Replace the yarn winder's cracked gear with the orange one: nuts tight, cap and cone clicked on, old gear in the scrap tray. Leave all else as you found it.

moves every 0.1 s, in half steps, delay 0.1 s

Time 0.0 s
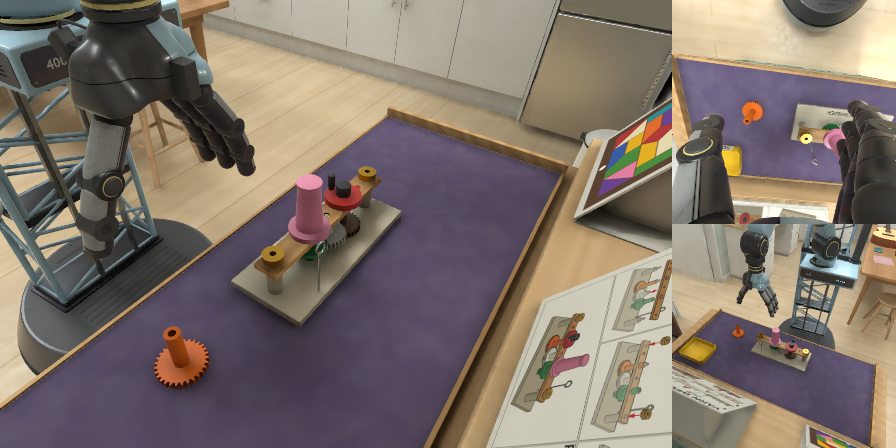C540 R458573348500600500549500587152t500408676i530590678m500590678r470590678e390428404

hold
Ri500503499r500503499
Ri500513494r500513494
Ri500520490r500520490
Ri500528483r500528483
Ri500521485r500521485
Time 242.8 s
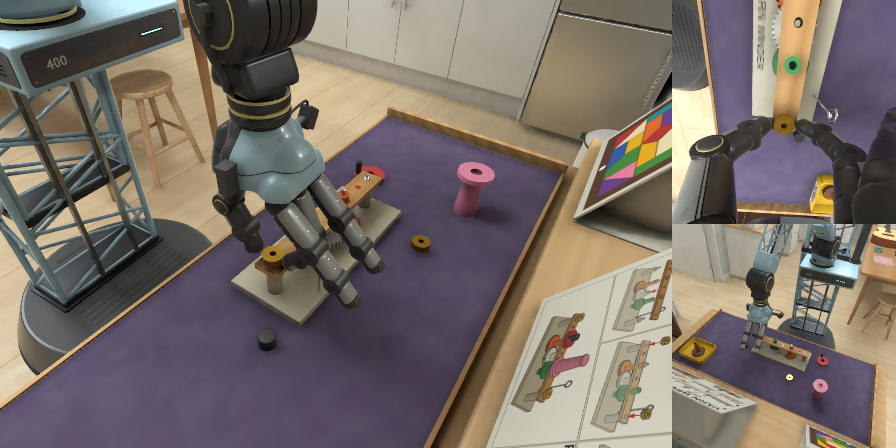C540 R484595350500600500587500450032t500471676i530624658m500527678r470625657e423442401

Rt500501500i500501499m500499500r500499500
Rt500504500m500497500
Rt500504501m500501501
Rr500503497
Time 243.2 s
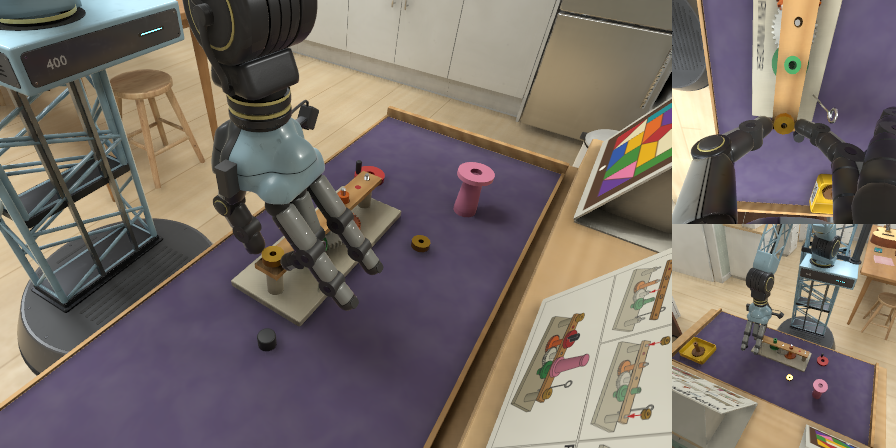C540 R484595350500600500587500450027t500474676i530622659m500524678r470620661e423442401

Rt500501500i500502498m500498500
Rt500510496i500499501m500482494r500503498
R500500500t500519492i500496504m500469487r500499501
Rt500524489i500492506m500463482r500495504
R500500500500504500500i500491507r500491507
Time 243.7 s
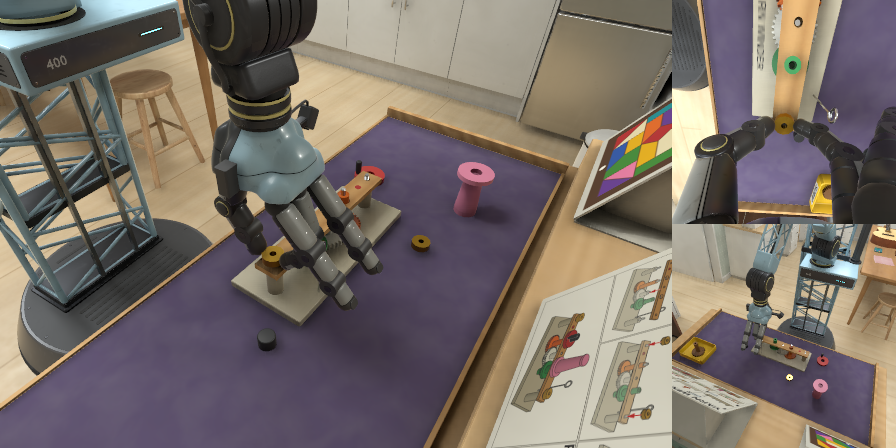C540 R484595350500600500587500450023t500476675i530621660m500522678r470621661e423442401

R500500500500518500500t500524490i500492506m500463482r500491507
R500498500500532500500i500492505r500493505
R500498500500530500500i500492505r500495503
R500500500500520500500i500492505
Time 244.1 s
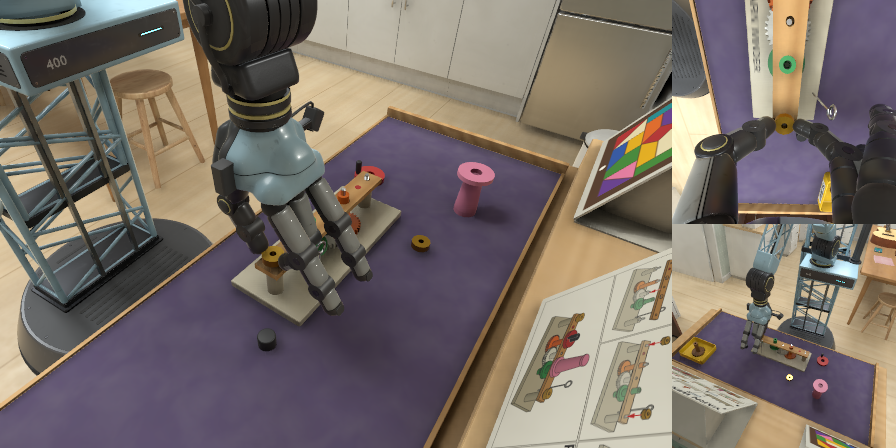C540 R484595350500600500579500438022t500477675i530609669m500522678r470610669e424442403

R500500500500516500500i500492505r500496502
R500500500500514500500r500494503
R500500500500514498500r500493504
R498500500500514498500r500493504
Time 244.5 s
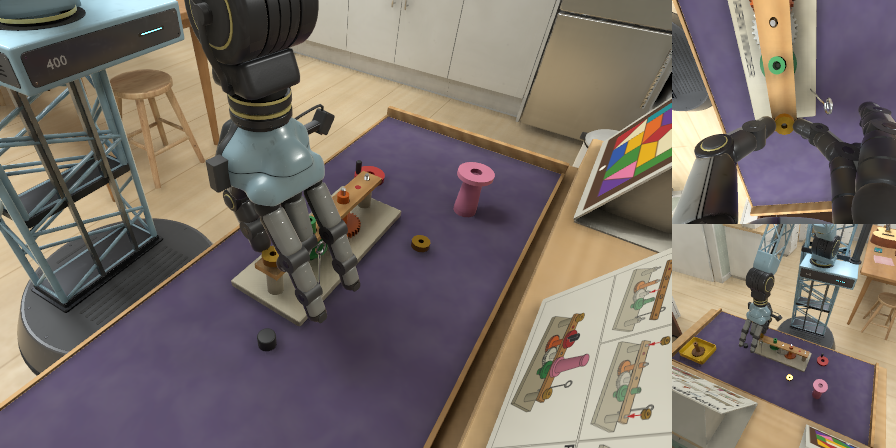C540 R484595350500600500572500431021t500477675i530601674m500522678r470604672e425442404

R498500498500514500500
R498502498500514500500
R497502496498512500500
R495504497498512500500
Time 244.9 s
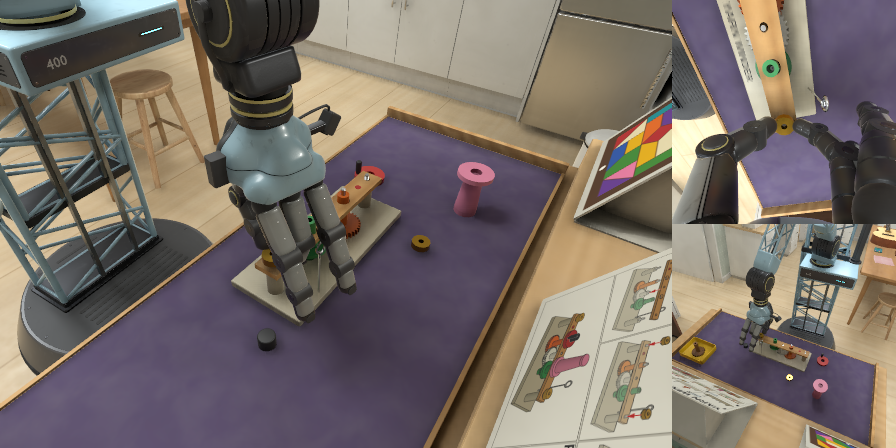C540 R485595350501600500565500424018t500480674i530600675m500521677r470599675e426441405

R494512501500512500500t500513495m500475487r500499500
R494512503502514500500t500513494i500500499m500473486
R496512503500522502500t500514494
R496512503500528502500t500515493i500499500m500471485r500498500
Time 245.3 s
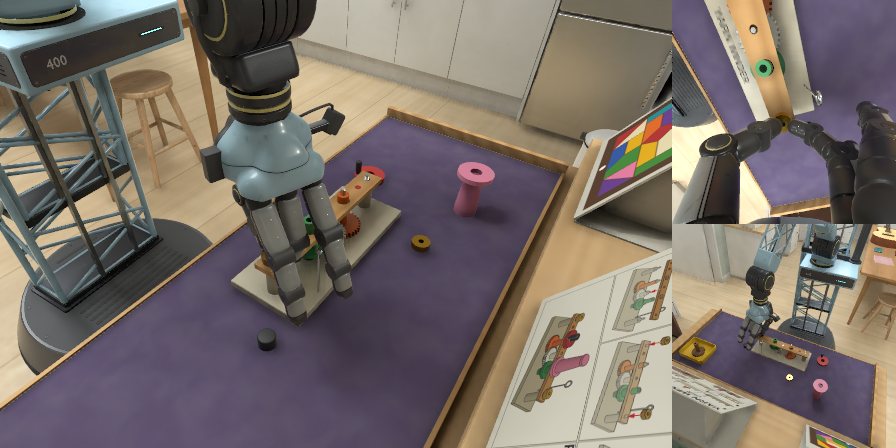C540 R485594350501600500558499418006t500485672i530599675m500514675r470597675e426441406

R496512503500524502500i500496502r500498501
R496514503502516500500
R500500500500500500500
hold
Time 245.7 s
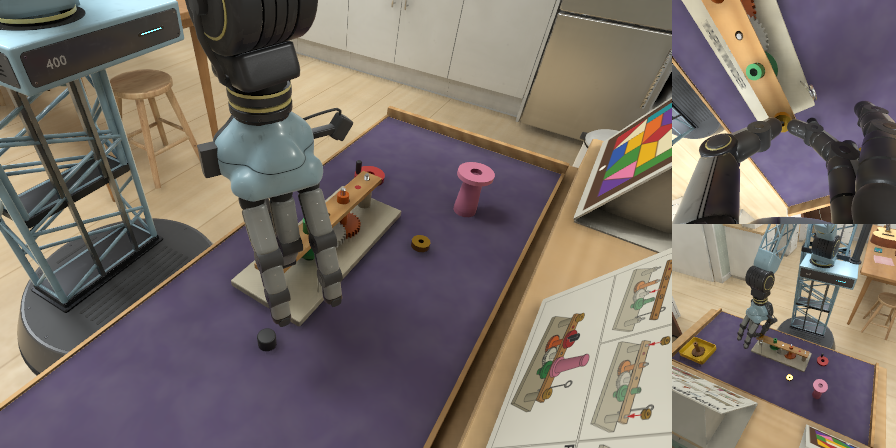C540 R485594350501600500546499411006t500485672i530597676m500514675r470596676e427441407

hold
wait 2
Ri500499500r500499500
Rt500512495i500504498m500477488r500504498
Rt500499499i500516491m500494496r500516491
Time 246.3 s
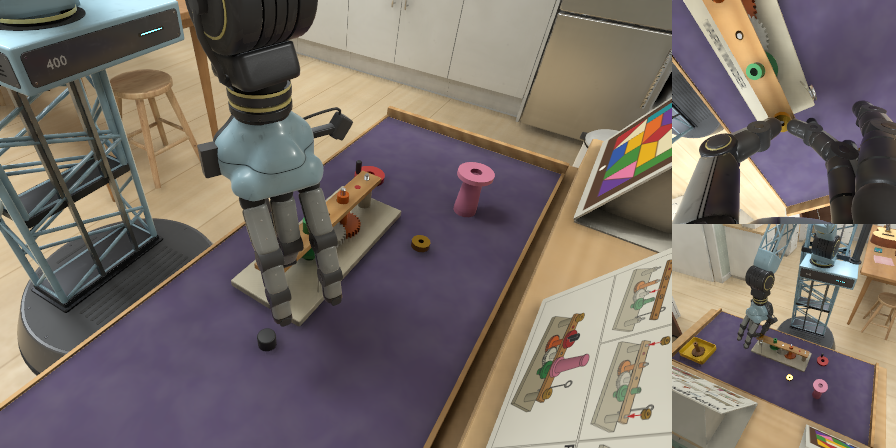C540 R485594349501600500548499412006t500485673i530595676m500514676r470595676e427441407

Rt500488503i500521487m500510502r500521487
Rt500485503i500520487m500515502r500520487
Rt500482504i500516488m500516503r500517488
Rt500486503i500510492m500508502r500510492
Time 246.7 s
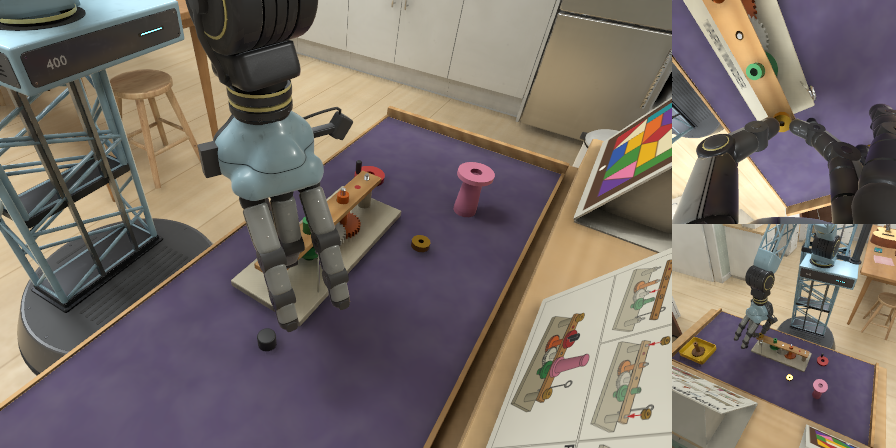C540 R485593350501600500548499412019t500479674i530615665m500521677r470614665e427441407

Rt500495501
Rt500501500
hold
hold
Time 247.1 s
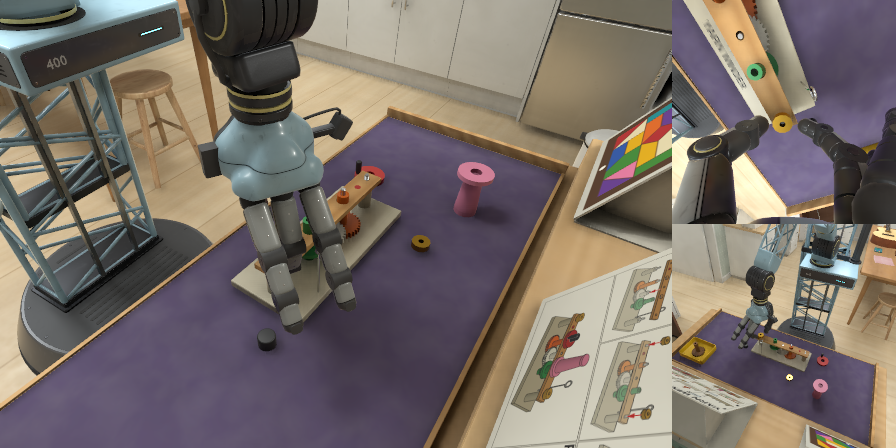C540 R485594350501600500548499412037t500469676i530624657m500529679r470624657e427441407

hold
R500482500
R504464501500498500500t500499500m500501500
R516448507500496500500t500497500m500503500
R531448517500492500500
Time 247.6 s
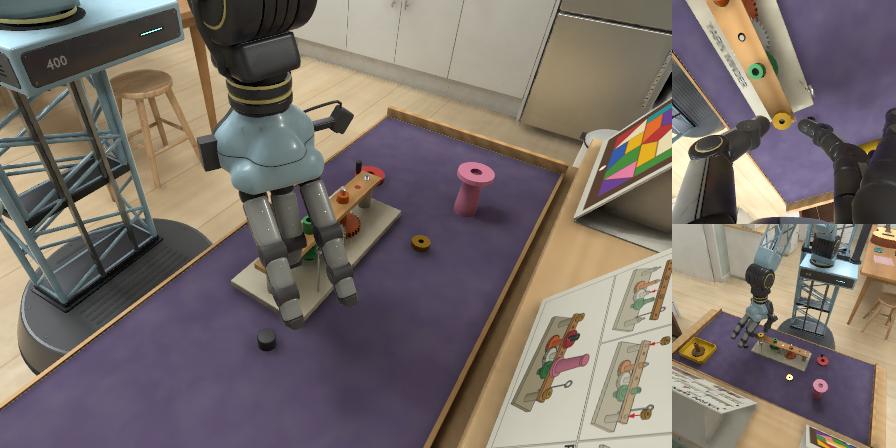C540 R485589350501600499549499413037t500469676i530624657m500529679r470624657e425439410

R558462528500486500500
R578480539500480502500
R594502546500476502500
R598518550500474500500
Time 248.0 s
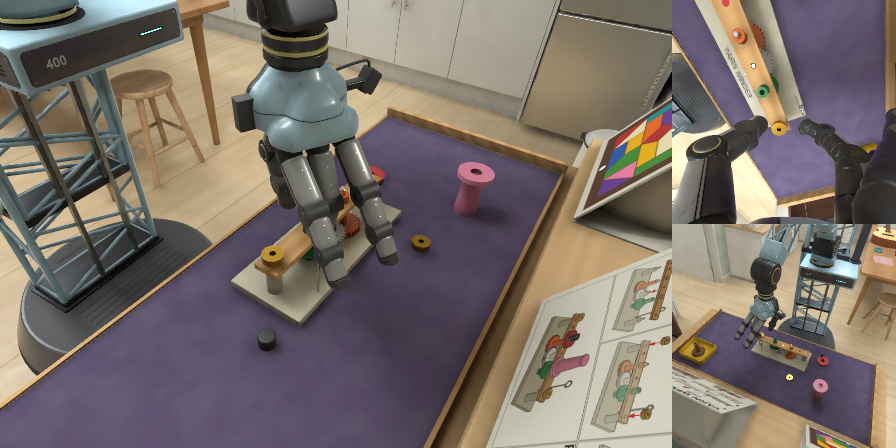C540 R495582355501600500556499417042t500466676i530624657m500532679r470624657e428438413

R596528548500474500500
R596534546500476500500
R594542546500476500500
R589546545500476500500
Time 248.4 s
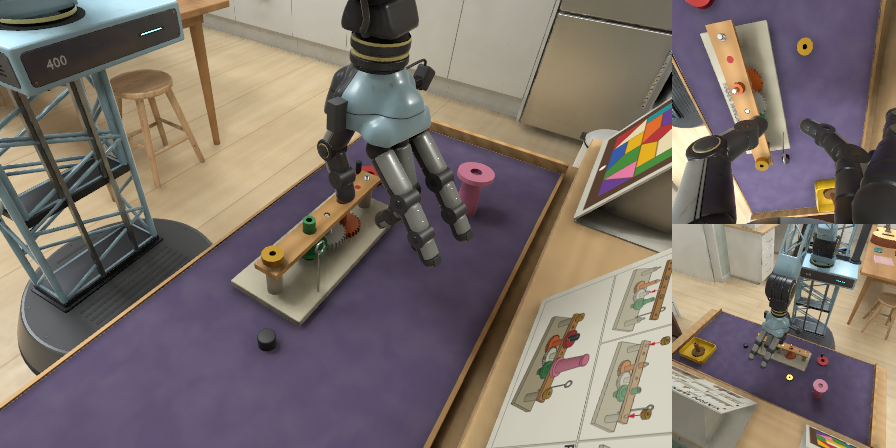C540 R515587364500600500570500429042t500466676i530624657m500532679r470624657e439446413

R585550544500478498500
R576552539500480498500
R556548529500486498500
R533536516500492498500
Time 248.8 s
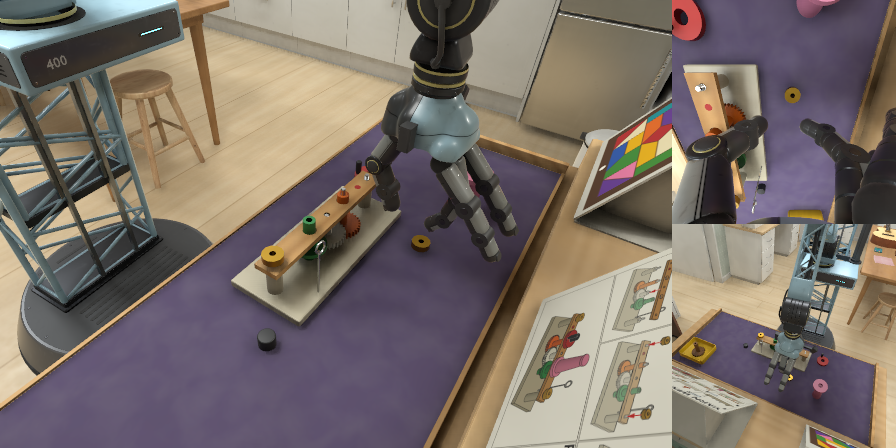C540 R533597373499600500581501441042t500466676i530624657m500532679r470624657e451457413

R515518505
R504506501
hold
R498500500
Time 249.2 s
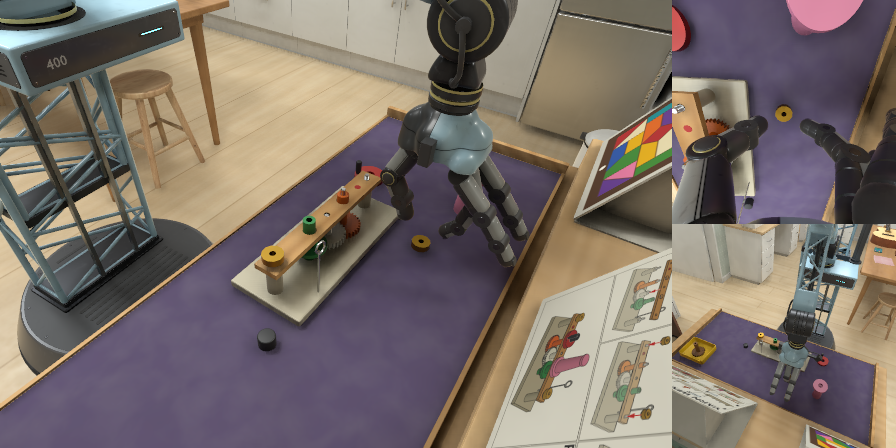C540 R537602375500600500583500444042t500466676i530624657m500532679r470624657e455461413

R500500500t500502500m500498500
R500512500t500504499i500499501m500494498r500499501
R500524500t500502500i500501500m500498500r500501500
R498538500
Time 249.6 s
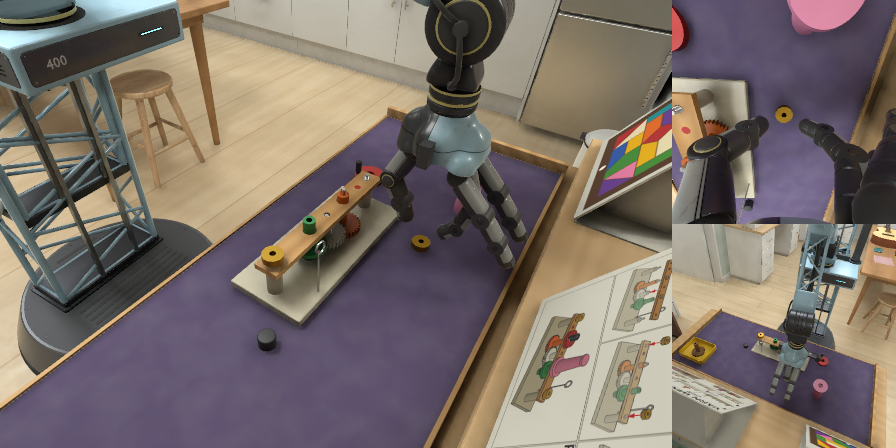C540 R537605375500600500583500444036t500469676i530625657m500528678r470625657e456462413

R500542498
R500534498
R500522500
R500510500
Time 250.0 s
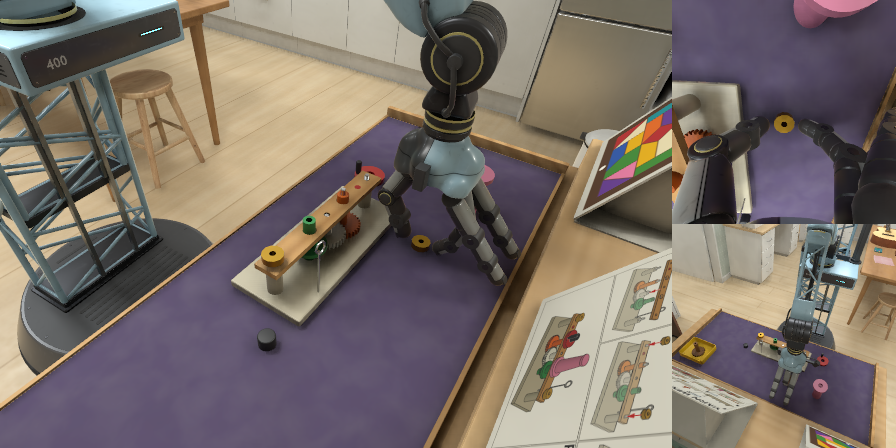C540 R537611375500600500583500444038t500468676i530624658m500530679r470623658e458465412

hold
hold
Rt500502500m500497500
Rt500506500m500494500
Rm500494500
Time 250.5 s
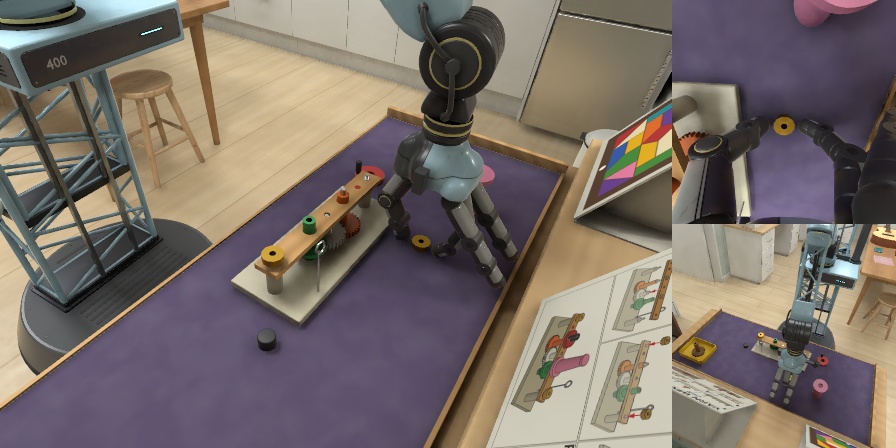C540 R537612375500600500583500444036t500469676i530624658m500528679r470623658e458466411

Rt500506500m500494500
Rt500501499m500497499
Rt500505498i500499500m500492497r500500499
Rt500508497i500496504m500486495r500497503
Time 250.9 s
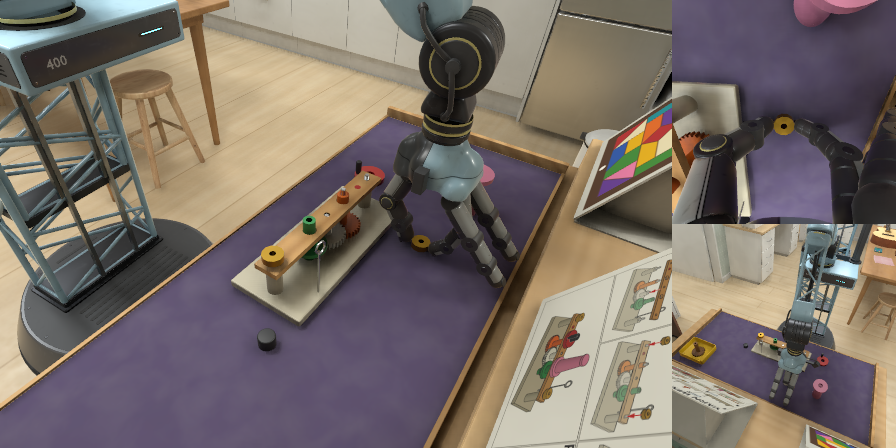C540 R537612375500600500583500444026t500474676i530624658m500523678r470623658e458466411

Rt500512496i500492506m500482493r500493506
Ri500492506m500483494r500492506
Ri500492506r500491506
Ri500492505r500493505
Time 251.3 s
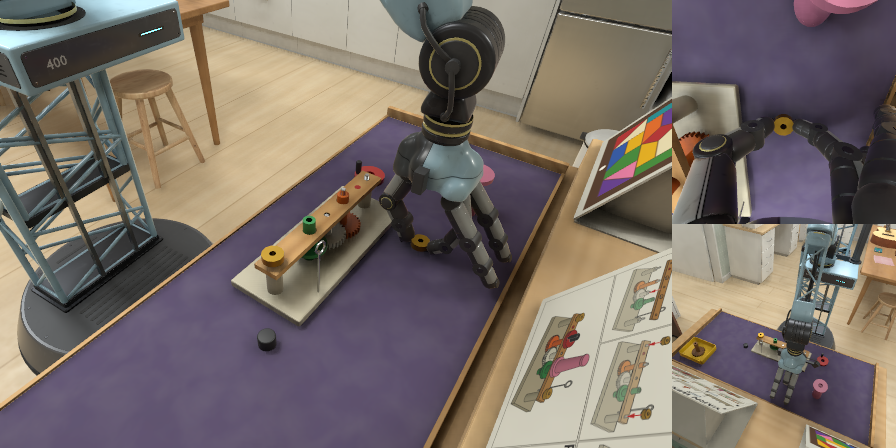C540 R537612375500600500583500444022t500475675i530613666m500521678r470613667e458466411

Ri500492505r500492505
Ri500492505r500492505
R498496500i500492505
R498484502i500493504r500495503
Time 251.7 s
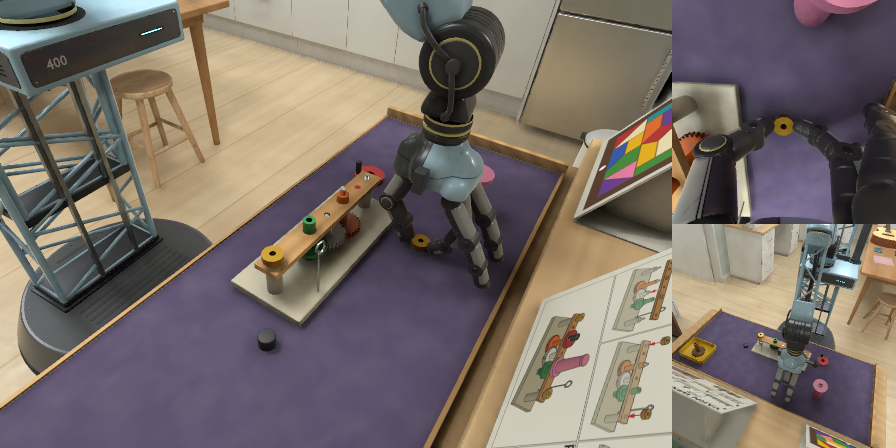C540 R537612375500600500583500444022t500475675i530604672m500521678r470604672e458466411

R495470505500498500500r500496502
R485452517500494500500
R471440530500490500500i500498501r500497501
R459432544500486500500i500498501r500497501
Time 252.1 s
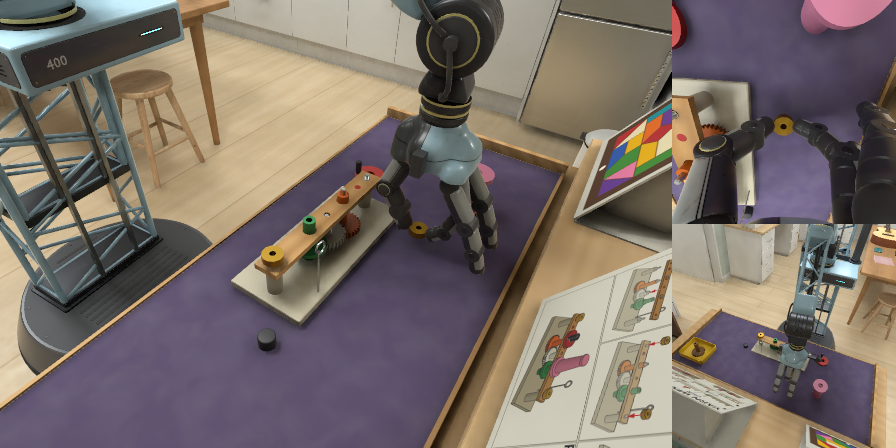C540 R534603378500600500585499447022t500475675i530599675m500521678r470600674e453458414

R449436554500482502500
R444444561500480502500i500498501r500496501
R442452561500480502500
R447466556500482502500
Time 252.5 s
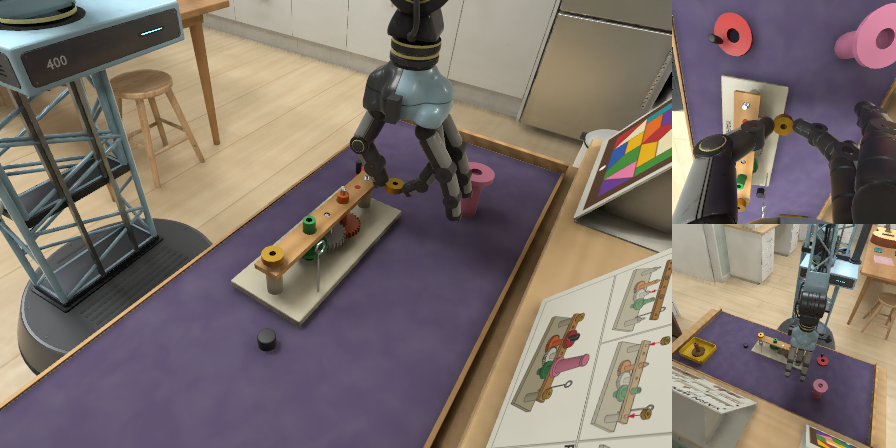C540 R525593389501600499590499457022t500475675i530598676m500521678r470595676e445448419

R456480548500486502500
R469500534502490502500
R481512520502494502500
R491512506
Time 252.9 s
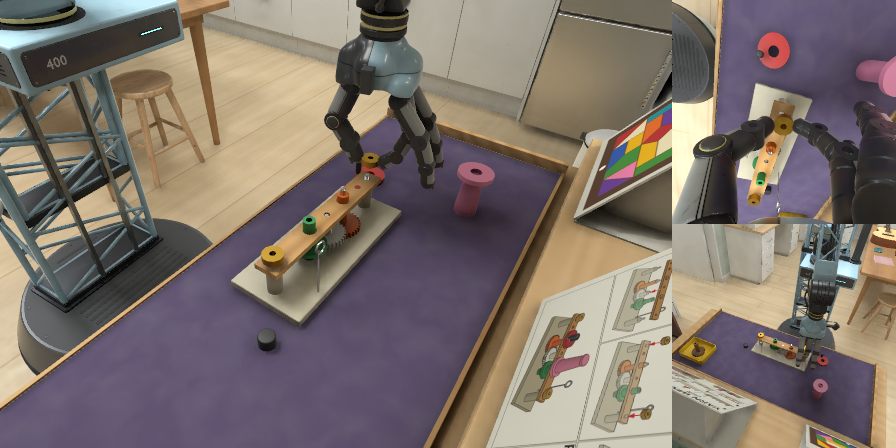C540 R516590398500600500594500466022t500475675i530597676m500521678r470594676e438440424

hold
hold
hold
hold
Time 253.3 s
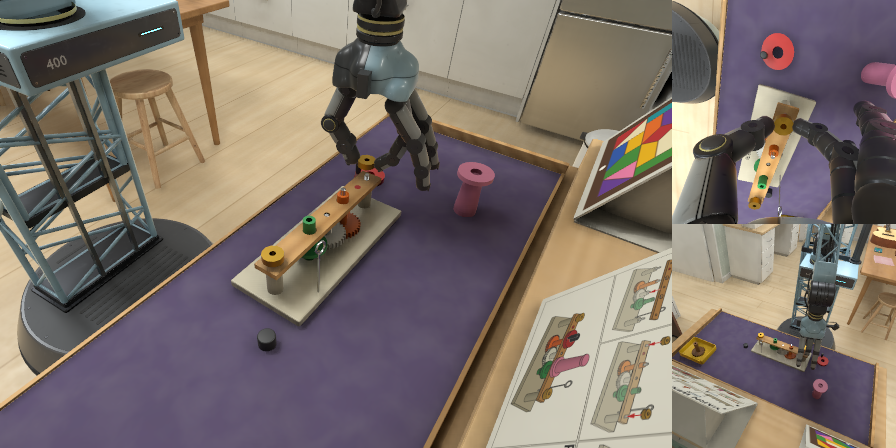C540 R516591398500600500594500467022t500475675i530597676m500521678r470594676e438440424

hold
R502502500
R504506497
R504510497500500498500
R502512498
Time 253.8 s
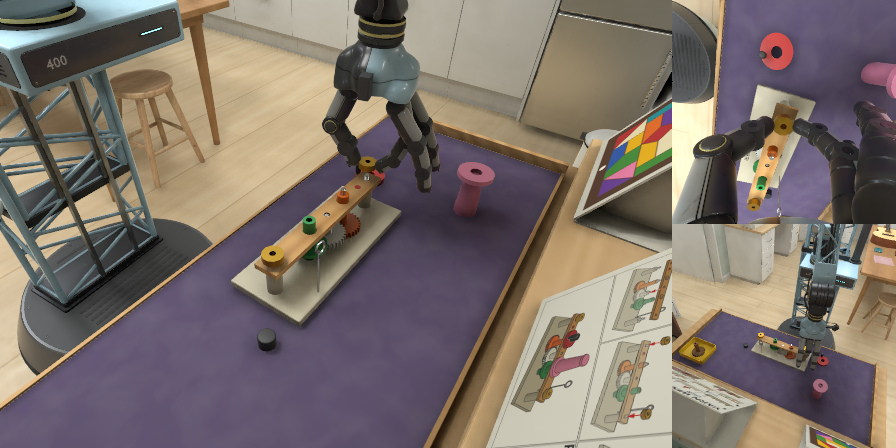C540 R516592398500600500594500467022t500475675i530597676m500521678r470594676e438441424

R500512500
R500512500
R500512500
R498508500
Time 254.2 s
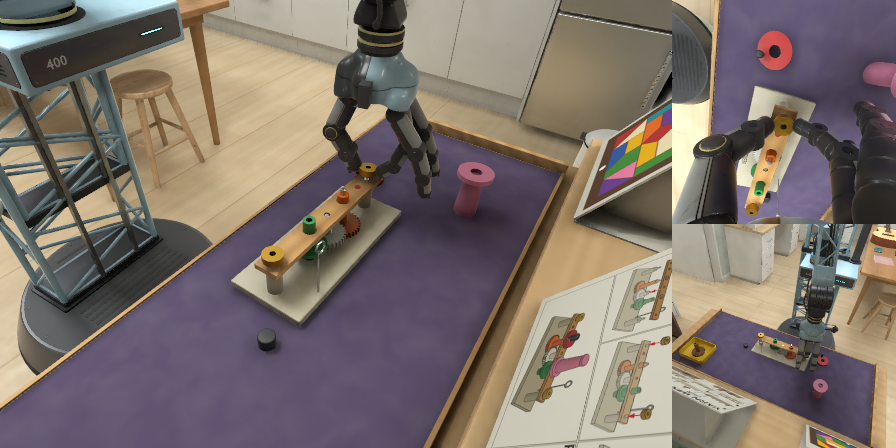C540 R517595397501600500594499467022t500475675i530597676m500521677r470594676e440442423

R500498500
hold
hold
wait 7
R500500500500514500500
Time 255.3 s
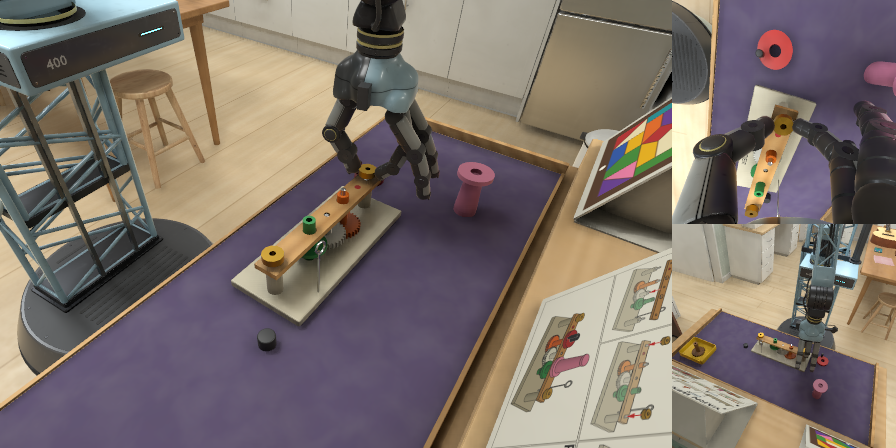C540 R516595397501600500594499467022t500475675i530597676m500521678r470594676e440442423

R500500500500530500500
R500500502500538500500
R500500502500538500500
R500500500500536502500
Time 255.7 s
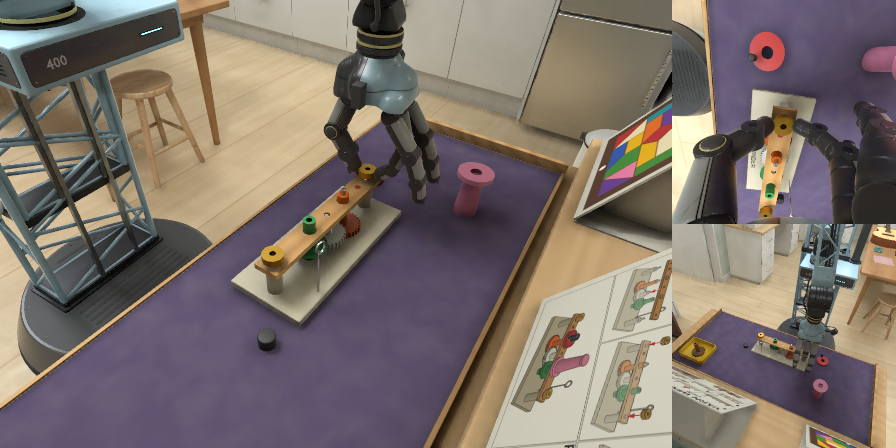C540 R516595397501600500586499448022t500475675i530597676m500521678r470594676e441442426

R500500502500542502500
R500500500500564500500
R500498502500590500500
R500500502502604500500
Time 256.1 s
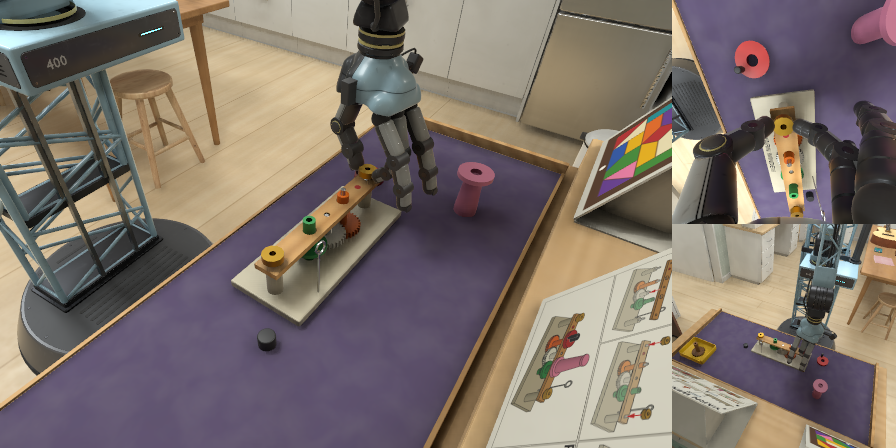C540 R516595397500600500566500425022t500475675i530597676m500521678r470594676e443442429

R500500502502606500500
R500498500500606500500
R500500502500606500500t500510497m500485495
R500500502500606500500t500504499m500493498
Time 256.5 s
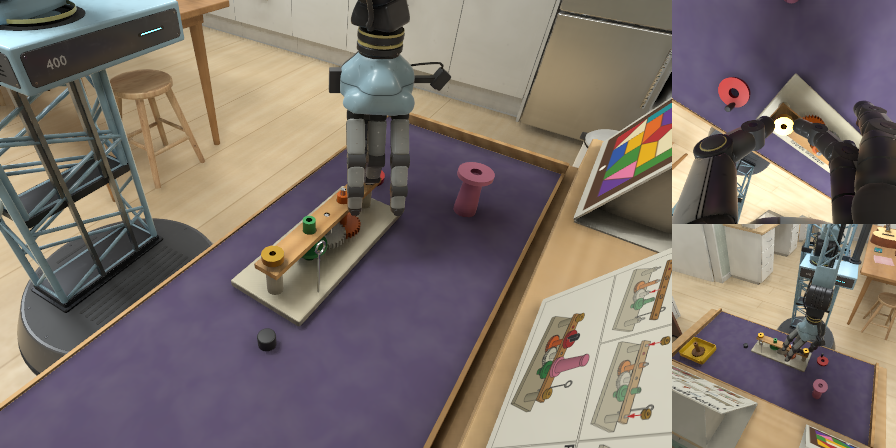C540 R516595397500600500488500401022t500476675i530597676m500521678r470594676e448443441

R500500502500604500500t500499500m500499500
R500500502500552500500m500501500
R500500500500472500500t500499500
R498500498500414500500t500498500m500499499
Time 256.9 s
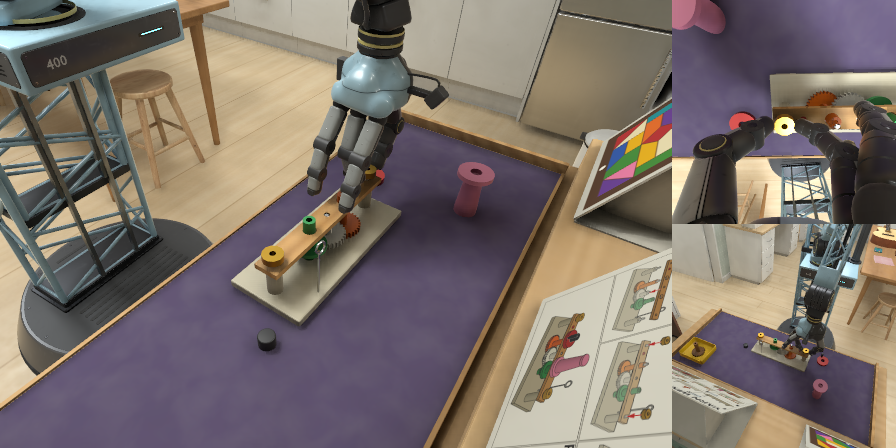C540 R516595397500600500441500419026t500475675i530597676m500525679r470594676e449443445

R500500498500394500500t500497500i500502499m500501499r500502499
R500500500500394500500t500497500
R500498500500394500500t500498500m500502500
R500498500500394500500t500500499m500501500
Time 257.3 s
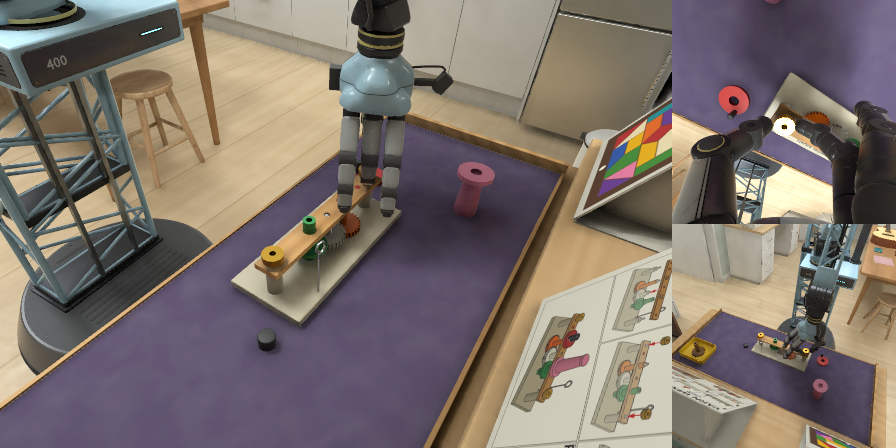C540 R516595397500600500510500400030t500472675i530598675m500525678r470596675e446442436

R500498500498394500500t500501500i500510494m500501500r500511495
R500500498500396500500t500500501i500516490r500519490
R498500498500396500500t500499501i500519487r500517490
R498500498500396500500i500516489r500516489
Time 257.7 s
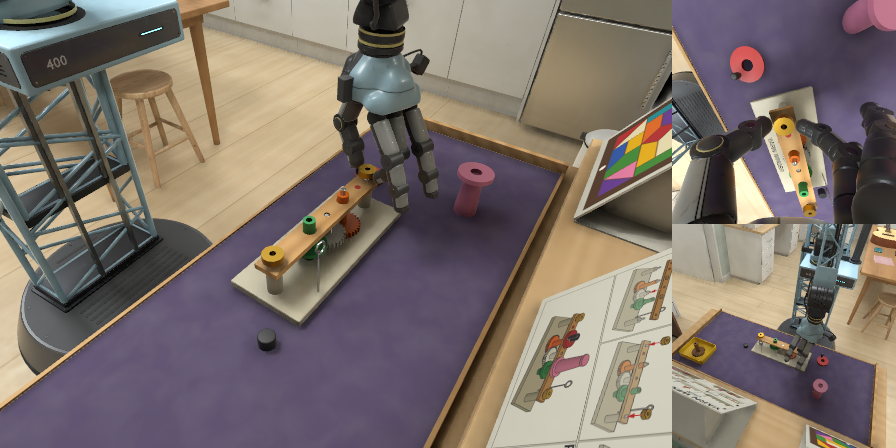C540 R517594397500600500569500428031t500472675i530607670m500526678r470606671e443442430

R500500500500396500500i500511492r500511491
R500500500500396500500i500506495r500508493
R500500498500396500500r500503497
R498500500500396500500i500502498r500503497
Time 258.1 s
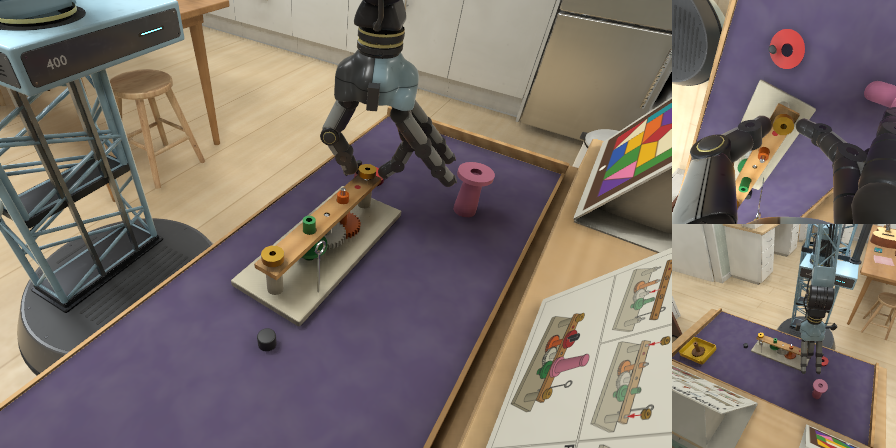C540 R516595397500600500600500495031t500471676i530623659m500526678r470620661e439442420

R500500500500396500500i500504496r500503497
R500500500500396500500r500503497
R500500498500396500500r500503497
R500500500500396500500i500503497r500507494e480516447
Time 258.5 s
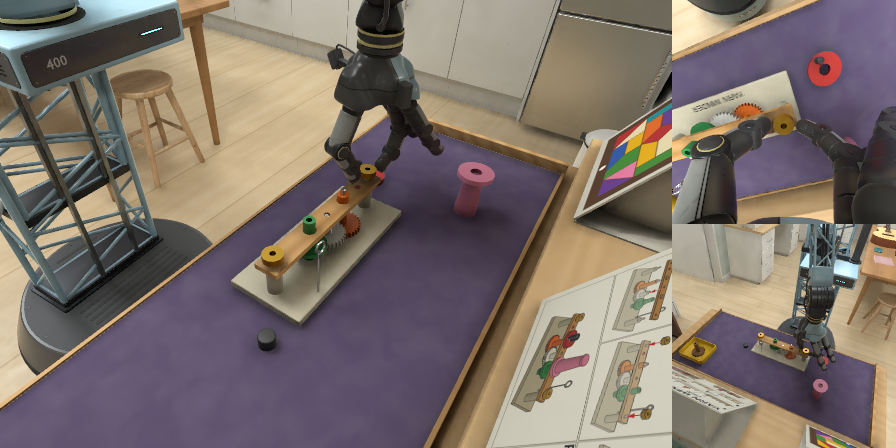C540 R516594397500600500576500564032t500471676i530622660m500526678r470618663e435444411

R500500500498396500500t500501500
R498500500498396500500t500505500m500496500
R498502500500396500500
R500500498500448500500m500496500
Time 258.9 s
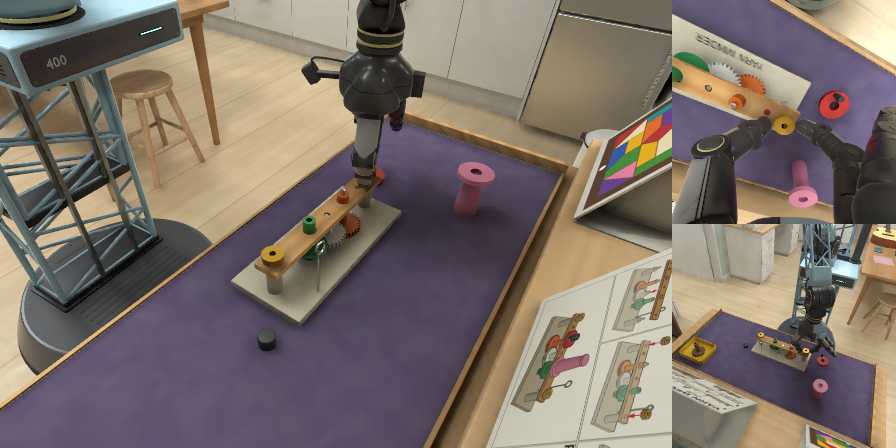C540 R516594397500600499502501600028t500474676i530621661m500525678r470624657e430448399

R500500498500528500500t500502499i500503497m500498499r500499500
R502500502500586500500t500505498i500501499m500490497r500497503
R502500502502606500500t500509497i500497502m500483494r500493506
R500500500502608500500t500510496i500494505r500492506
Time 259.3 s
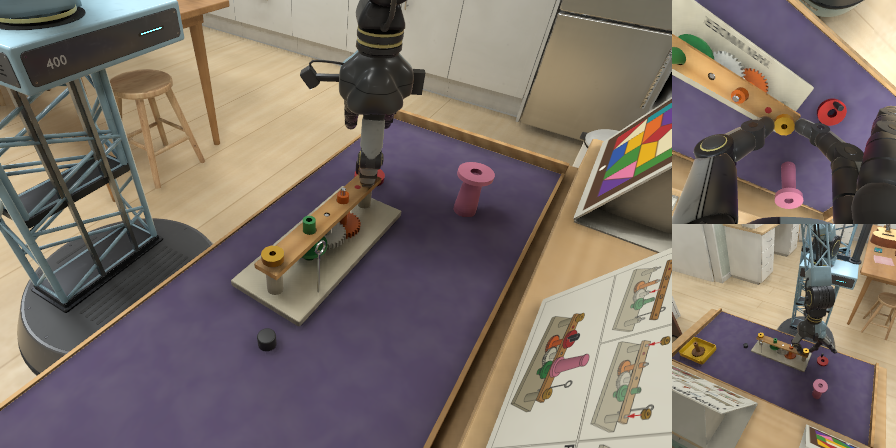C540 R516595397500600500524500597024t500475676i530619662m500523677r470623659e432446404

R500500500500606500500t500511496i500494505m500484494r500492506
R500500500500604500500i500496503r500492506
R500498500500604500500i500496503r500492505
R500498500500606500500r500492505
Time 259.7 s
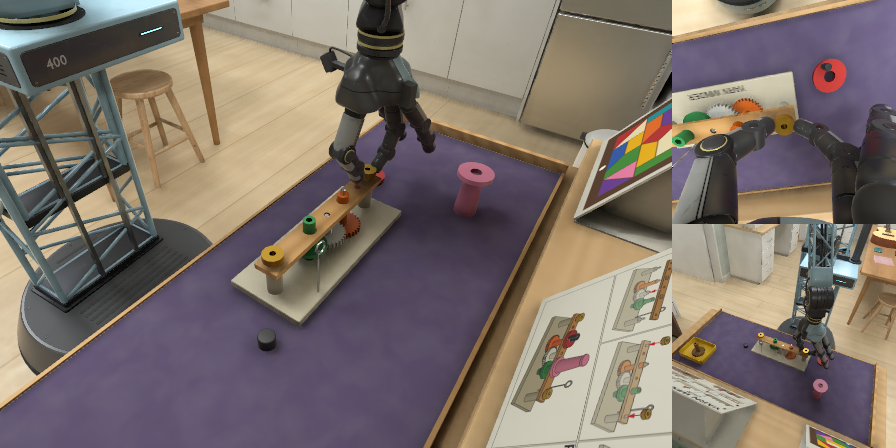C540 R516595397500600500579500561022t500476675i530612668m500522677r470614665e435444411

R500500500500606500500r500492505
R500500500500604500500i500498501r500492505
R500498500500604500500r500492505
R500498500500604500500
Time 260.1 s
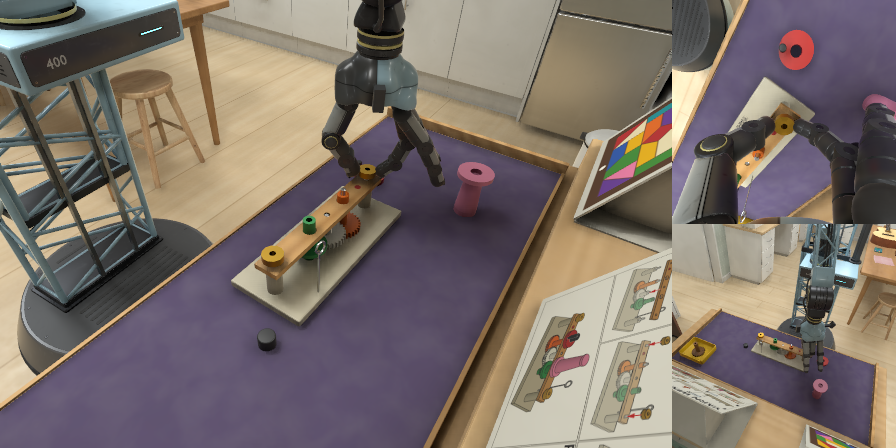C540 R516595397500600500598500481022t500476675i530608670m500522677r470603673e440442423

R500500502500604500500i500497502r500496502
R500500500500604500500
R500500500500604500500
R500500500500606500500
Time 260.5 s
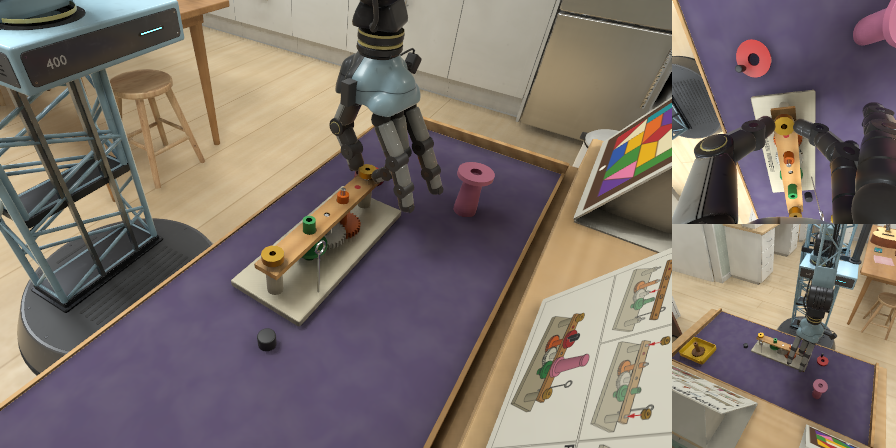C540 R516595397500600500566500425022t500476675i530606672m500522677r470598675e443442430

R500500500500606500500i500501499r500499500
R500500500500604500500
R500500500500604500500t500509497i500501499m500486495r500499500
R500500500500604500500t500504499i500500501m500494498e515506538
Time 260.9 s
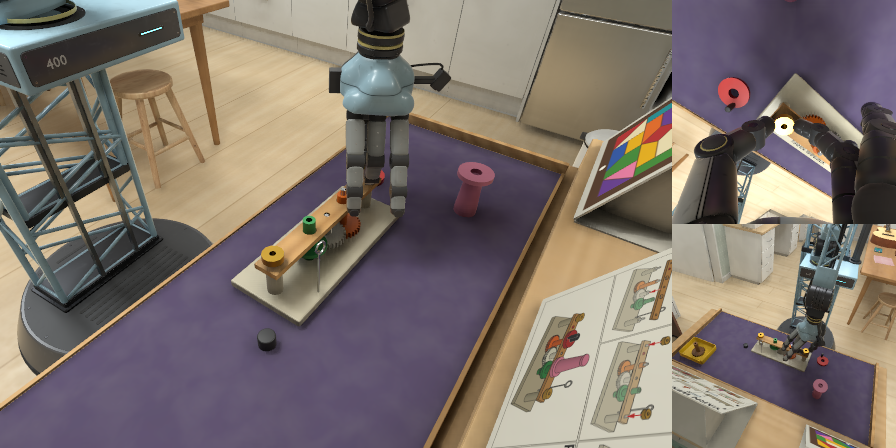C540 R516595397500600500487500401022t500476675i530605672m500522677r470596676e448443441

R500500500500604500500t500499500m500500501r500501500
R500500500500578500500m500501500
R500500502500538500500t500499500
R500500500m500500499
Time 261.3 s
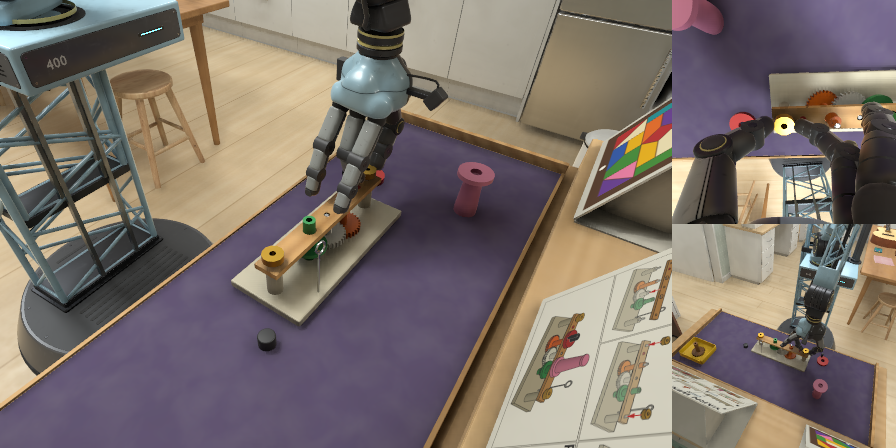C540 R516595397500600500434500425026t500475676i530605672m500524678r470597676e450444446

Rt500498500m500501500
Rm500501500
hold
hold
Rt500499500i500506497r500508496
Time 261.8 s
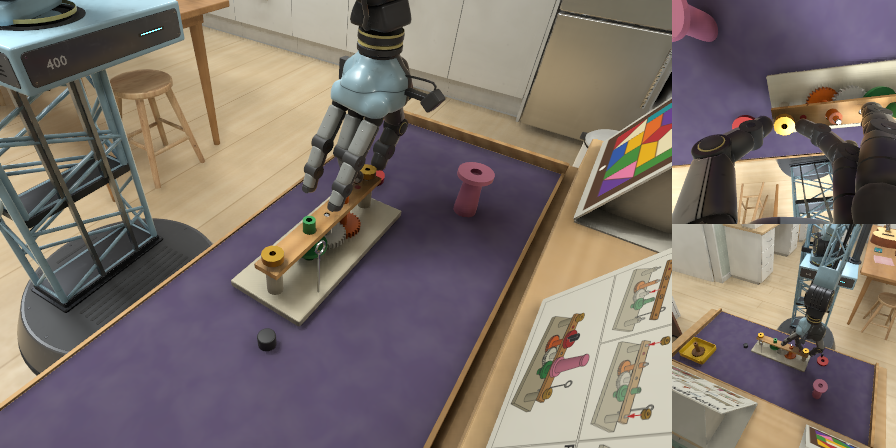C540 R516595397500600500431500428029t500473676i530605672m500525678r470597676e451444447

R500500500500490500500i500512491r500516491
R500500500500454500500t500498500i500514489m500501500r500516490
R500500500500418500500i500510492r500512491
R500500498498398500500r500510492
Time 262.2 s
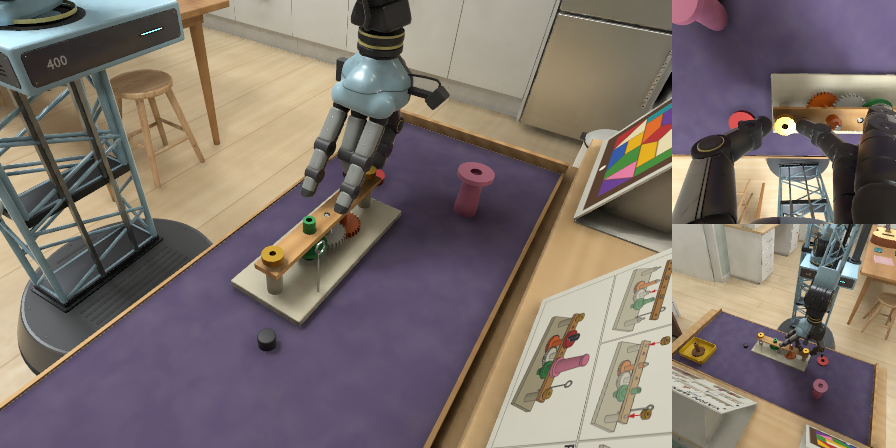C540 R516595397500600500455500411031t500471676i530614666m500526678r470613666e449443443

R500500500500396500500r500510492
R500500500500396500500r500508494
R498500498500396500500i500505496r500505496
R498500500500394500500i500505496
